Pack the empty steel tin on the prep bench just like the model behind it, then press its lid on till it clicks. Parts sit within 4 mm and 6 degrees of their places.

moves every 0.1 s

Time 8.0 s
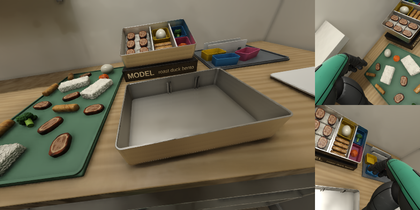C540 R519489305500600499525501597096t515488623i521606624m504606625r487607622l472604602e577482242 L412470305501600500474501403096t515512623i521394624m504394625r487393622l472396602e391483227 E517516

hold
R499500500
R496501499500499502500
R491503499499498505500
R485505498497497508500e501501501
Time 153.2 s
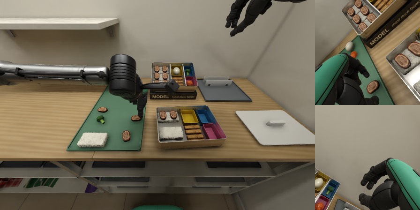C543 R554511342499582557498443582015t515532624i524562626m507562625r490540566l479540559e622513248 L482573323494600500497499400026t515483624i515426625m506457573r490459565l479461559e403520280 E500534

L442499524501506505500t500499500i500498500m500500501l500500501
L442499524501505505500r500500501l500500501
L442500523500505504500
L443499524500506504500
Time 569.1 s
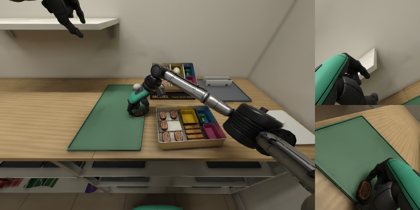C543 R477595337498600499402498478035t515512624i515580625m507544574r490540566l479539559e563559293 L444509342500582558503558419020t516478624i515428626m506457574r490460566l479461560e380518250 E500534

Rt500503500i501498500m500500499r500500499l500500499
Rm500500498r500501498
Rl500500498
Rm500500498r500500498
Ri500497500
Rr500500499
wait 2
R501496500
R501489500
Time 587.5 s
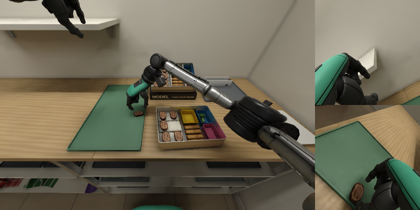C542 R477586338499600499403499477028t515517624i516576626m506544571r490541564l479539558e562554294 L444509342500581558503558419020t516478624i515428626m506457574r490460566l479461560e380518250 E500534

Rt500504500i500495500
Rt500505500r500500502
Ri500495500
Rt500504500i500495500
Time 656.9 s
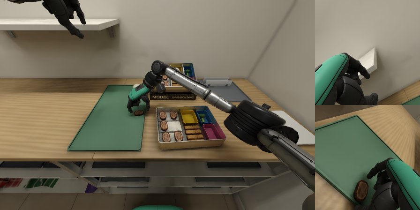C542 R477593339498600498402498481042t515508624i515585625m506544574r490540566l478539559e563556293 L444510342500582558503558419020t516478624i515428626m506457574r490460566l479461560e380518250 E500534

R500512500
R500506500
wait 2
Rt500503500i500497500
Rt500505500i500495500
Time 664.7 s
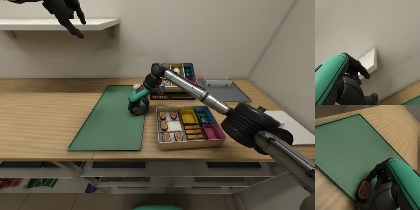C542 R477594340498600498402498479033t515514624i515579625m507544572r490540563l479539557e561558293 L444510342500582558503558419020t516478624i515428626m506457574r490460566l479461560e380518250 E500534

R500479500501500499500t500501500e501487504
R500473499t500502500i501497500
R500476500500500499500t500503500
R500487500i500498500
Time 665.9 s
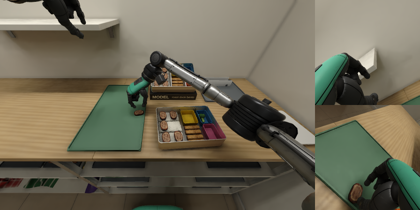C542 R477585340499600499402499479015t516525624i515565626m507544575r490540566l478539559e561553295 L444510342500582558503558419020t516478624i515428626m506457574r490460566l479461560e380518250 E500534

R500492500t499505500i500495500
R500488499t499505500i500495500
R500487499t500499500i499505500
R498491500t500492500i499512500
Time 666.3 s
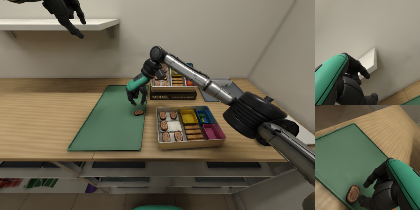C542 R477580340499600499402499479011t515528624i515563626m507544575r490540566l478539559e561551295 L444510342500582558503558419020t516478624i515428626m506457574r490460566l479461560e380518250 E500534

R496496500500499500500t500486500i499518500
Rt500483500i500519500
R499500500t500487500
hold
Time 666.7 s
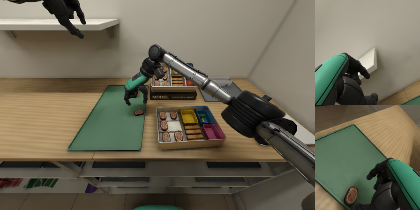C542 R476580340499600499402499478039t515510625i515584626m507544575r490540566l478539559e560550295 L444510342500582558503558419020t516478624i515428626m506457574r490460566l479461560e380518250 E500534

hold
hold
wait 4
R502506500500501501500
R504513500
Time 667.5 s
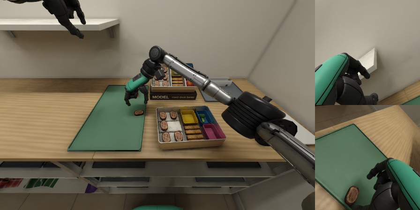C542 R477581340499600499402499479041t515509625i515585626m507544575r490540566l478539559e560551295 L444510342500582558503558419020t516478624i515428626m506457574r490460566l479461560e380518250 E500534

R503519500
R501522499500500501500
R500524499
R500524499
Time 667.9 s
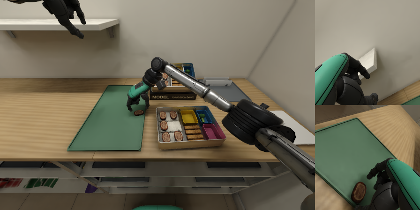C542 R477591340498600499402497479041t515509625i515585626m507544575r490540566l478539559e562556294 L444510342500582558503558419020t516478624i515428626m506457574r490460566l479461560e380518250 E500534

R500519500
R500513500
R500506500
hold
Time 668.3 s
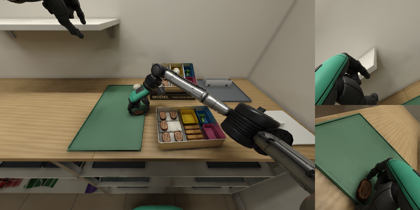C542 R477595340498600499402497479041t515509625i515585626m507544575r490540566l478539559e561559293 L444510342500582558503558419020t516478624i515428626m506457574r490460566l479461560e380518250 E500534

Ri500501500
hold
Rt500504500i500498500
Ri500496500
Rt500504500
Rt500503500i500496500
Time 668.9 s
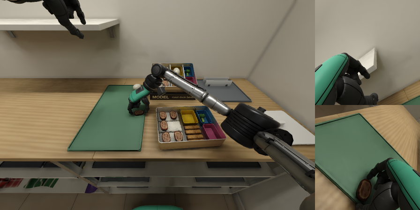C542 R477595340497600499402497479036t515513625i515583626m507544575r490540566l478539559e562559293 L444510342500582558503558419020t516478624i515428626m506457574r490460566l479461560e380518250 E500534

Rt500503500i500496500
Rt500498500i500495500
hold
hold
Ri500495500
hold
R501501500
Ri501494500
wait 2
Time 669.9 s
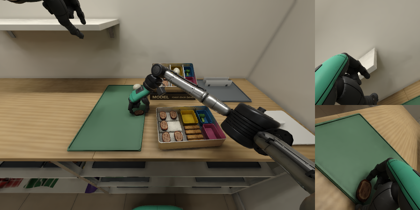C542 R477595340497600499402497479036t515511625i515579626m507544575r490540566l478539559e562559293 L444510342500582558503558419020t516478624i515428626m506457574r490460566l479461560e380518250 E500534

Rt501501500i501498500
R501501500t501502500i501497500m500499498r500500499l501500499
Rt500503500r500500498
Rt500502500m500500497l501500498
Rr500500498
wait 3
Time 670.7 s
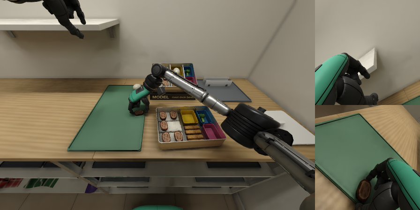C542 R477595340497600499402497479034t515512625i515579626m507544571r490540564l479539557e562559293 L444510342500582558503558419020t516478624i515428626m506457574r490460566l479461560e380518250 E500534

R501495500
R501488500500500499500
R500479500500500498500t500501500
R499474499t500502499i500496499e498483505
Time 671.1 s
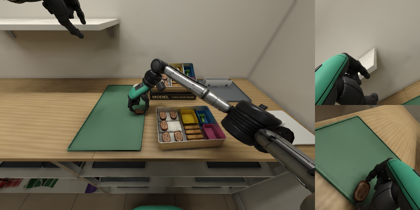C542 R477590340499600499402499479032t515513625i515577626m507544571r490540564l479539557e561557293 L444510342500582558503558419020t516478624i515428626m506457574r490460566l479461560e380518250 E500534

R499476499t500502500i500496500
R500487500t500502500i500497500
Rt500503500i500497500m500500503r500500503l500500502
Rt500505500i500494500
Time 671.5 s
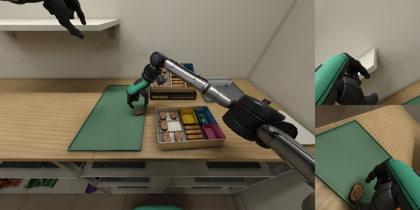C542 R477585340499600499402499479027t516516624i515573626m507544573r490540565l479539558e561553295 L444510342500582558503558419020t516478624i515428626m506457574r490460566l479461560e380518250 E500534

Rr500500502
Rt500505500i500495500
Rt500504500i500494500
Rt500504500i500494500
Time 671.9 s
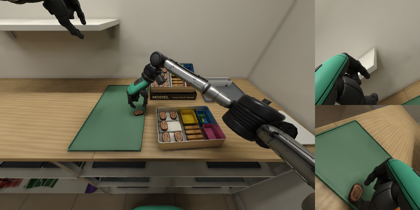C542 R477585340499600499402499479018t516522624i515566626m507544574r490540566l479539559e561553295 L444510342500582558503558419020t516478624i515428626m506457574r490460566l479461560e380518250 E500534

Rt499504500i500494500
R500497500t499504500i500494500
R500492500t499505500i500494500
R500488499t500505500i501494500
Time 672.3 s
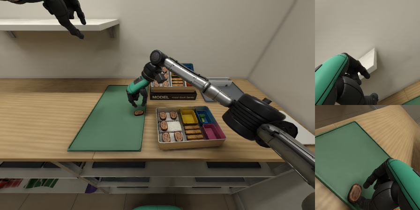C542 R477583340499600499402499479010t515526624i516558626m507544574r490540566l479539559e561552295 L444510342500582558503558419020t516478624i515428626m506457574r490460566l479461560e380518250 E500534

R500486499t500502500i500502500
R498490500500499500500t500495500i499514499
R496496501500498500500t500489500i499520500
Rt500484500i499521500
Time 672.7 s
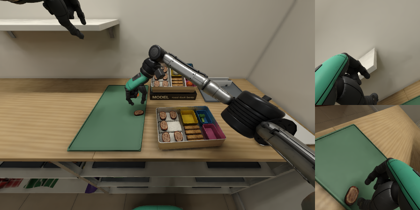C542 R476580340499600499403499477022t515521625i515572626m507544574r490540566l479539559e560550295 L444510342500582558503558419020t516478624i515428626m506457574r490460566l479461560e380518250 E500534

R499500500t500485500i500517500
hold
hold
Ri500501500
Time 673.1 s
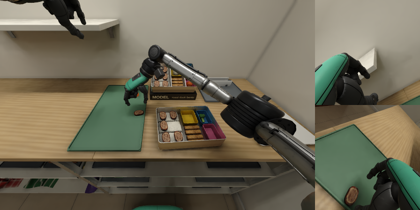C542 R476580340499600499403499477041t515509624i515585626m507544574r490540566l479539559e559550295 L444510342500582558503558419020t516478624i515428626m506457574r490460566l479461560e380518250 E500534

hold
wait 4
R502506500500500501500
R504513500
R504519500500500501500
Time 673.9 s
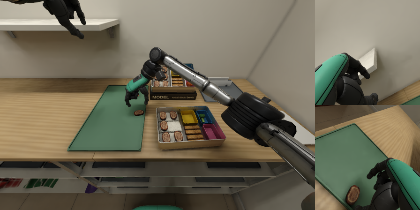C542 R477583340499600499403498477041t515508624i515585626m507544574r490540566l479539559e560552295 L444510342500582558503558419020t516478624i515428626m506457574r490460566l479461560e380518250 E500534

R501522500
R500524499
R499524499
R500519500
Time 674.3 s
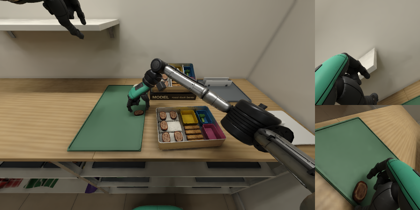C542 R477592340498600499403498477041t515508624i515585626m507544574r490540566l479539559e561557294 L444510342500582558503558419020t516478624i515428626m506457574r490460566l479461560e380518250 E500534

R500513500
R500506500
hold
hold
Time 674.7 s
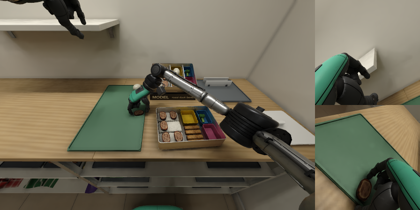C542 R477595340498600499403497477041t515508624i515585626m507544574r490540566l479539559e561558293 L444510342500582558503558419020t516478624i515428626m506457574r490460566l479461560e380518250 E500534

hold
Rt500502500i500498500
Rt500505500i500496500
hold
Rt500504500i500495500
Rt500499500
hold
Ri500495500
hold
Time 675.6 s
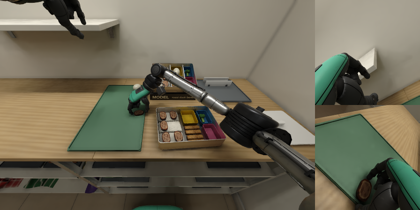C542 R477595340498600499403497477037t515511625i514582626m507544574r490540566l479539559e561558293 L444510342500582558503558419020t516478624i515428626m506457574r490460566l479461560e380518250 E500534

hold
R501500500i500495500
hold
Ri500495500
Ri500494500
Ri501494500
Rt500501500i501498500
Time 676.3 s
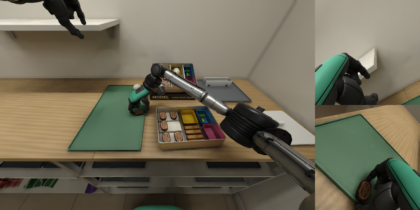C542 R477595340498600499403497477035t515511624i515579626m507544574r490540566l479539559e561558293 L444510342500582558503558419020t516478624i515428626m506457574r490460566l479461560e380518250 E500534

Rt500502500i501498500m500500499r500500499l500500499
Rt501503500i501497500m500500498r500500498
hold
Rt500502500m500500498r500500498l500501499
hold
Ri501496499
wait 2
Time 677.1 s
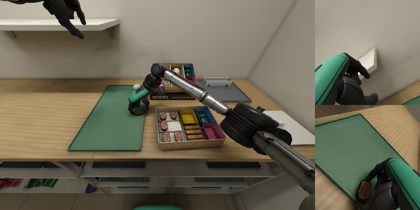C542 R477595340498600499403498477033t515513625i515578625m507544572r490540563l478540558e561558293 L444510342500582558503558419020t516478624i515428626m506457574r490460566l479461560e380518250 E500534

R500495500
R500488500
R500478500500500499500
R500473499t500501500i500497500e500484505
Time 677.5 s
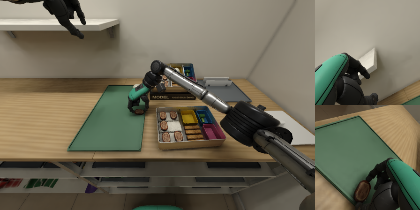C542 R477591340498600499403498477031t515514625i516576625m507544572r490540563l478540558e561556294 L444510342500582558503558419020t516478624i515428626m506457574r490460566l479461560e380518250 E500534

R500476499
R500488500t500502500
Rt500503500i500498501m500500503r500500503l501499502
Rt500505500i500496500
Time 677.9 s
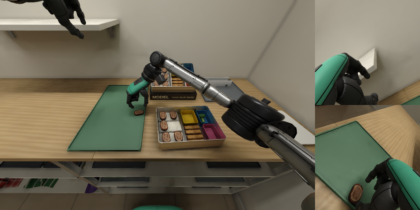C542 R477585340499600499403499477028t515516625i515574625m507544572r490540564l478540558e561553295 L444510342500582558503558419020t516478624i515428626m506457574r490460566l479461560e380518250 E500534

Rt500505500r500500502
Rt500505500i500495500
Rt500505500
Rt500505500i500496500
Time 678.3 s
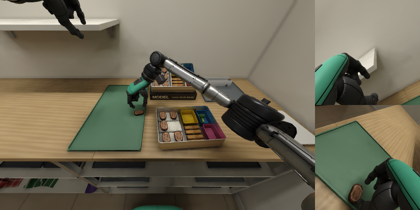C542 R477585340499600499403499477020t515521625i516569626m507544574r490540566l479539560e561553295 L444510342500582558503558419020t516478624i515428626m506457574r490460566l479461560e380518250 E500534

Rt500505500i500495500
R500496500t500505500i500495500
R500492500t500505500i500495500
R500488499t500505500i500495500
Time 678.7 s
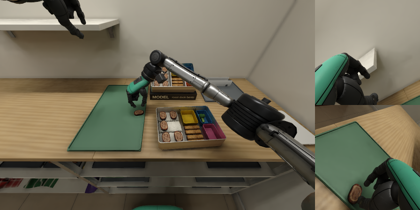C542 R477583340499600499403499477012t515527625i516563626m507544574r490540566l479539560e560552295 L444510342500582558503558419020t516478624i515428626m506457574r490460566l479461560e380518250 E500534

R500487499t499499500i499504500
R499490500500499500500t499492500i499511500
R497496501t500486500i500517500
R497499500500499500500t500483500i500518500
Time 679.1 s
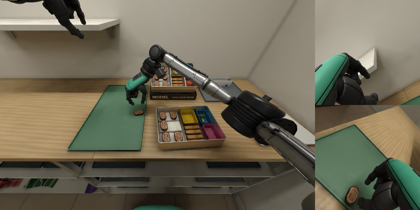C542 R476580340499600498403499477021t515522625i515572626m507544575r490540566l479539560e559550295 L444510342500582558503558419020t516478624i515428626m506457574r490460566l479461560e380518250 E500534

R498500500t500486500i500513500
hold
hold
Ri500501500
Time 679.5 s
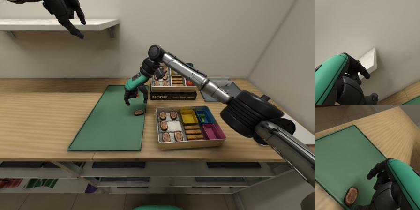C542 R476580340499600499403499476041t515508625i515585626m507544575r490540566l479539560e559550295 L444510342500582558503558419020t516478624i515428626m506457574r490460566l479461560e380518250 E500534

hold
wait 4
R503506500
R505513500500500501500
R504519500
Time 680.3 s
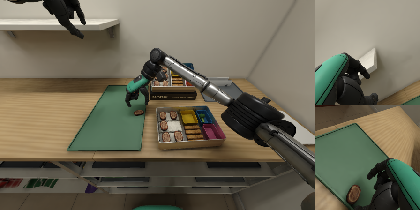C542 R477583340498600499403498476042t515508625i515585626m507544575r490540566l479539560e560552295 L444510342500582558503558419020t516478624i515428626m506457574r490460566l479461560e380518250 E500534

R502522499
R500524499
R500524499
R500519500
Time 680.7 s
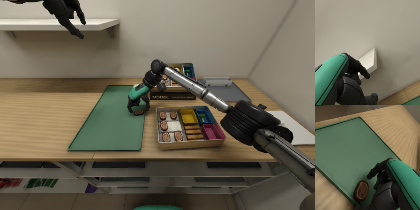C542 R477593340498600498403498476042t515508625i515585626m507544575r490540566l479539560e561557294 L444510342500582558503558419020t516478624i515428626m506457574r490460566l479461560e380518250 E500534

R500513500
R500506500
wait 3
R500500500t500501500i500498500
Rt500504500i500496500
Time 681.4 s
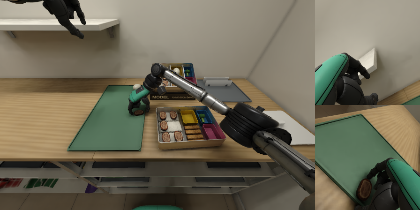C542 R477595340498600499403497476041t515508625i515585626m507544575r490540566l479539560e561558293 L444510342500582558503558419020t516478624i515428626m506457574r490460566l479461560e380518250 E500534

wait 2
Rt500503500i500496500
Ri500496500
Rt500503500i500496500
Rt500503500i500496500
